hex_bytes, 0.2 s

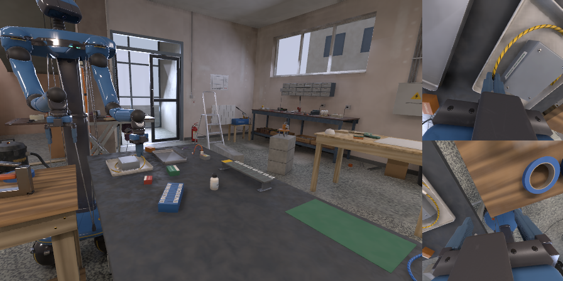R -731 255 1029, 0 100 0, -93 0 -37, 94. L -404 363 1183, 0 100 -1, -61 0 -79, 5. Base. Camera 411, 1 22 98, 100 -3 0

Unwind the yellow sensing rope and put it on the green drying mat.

80080080080080080000080C81F6B880982978CFFF800800800
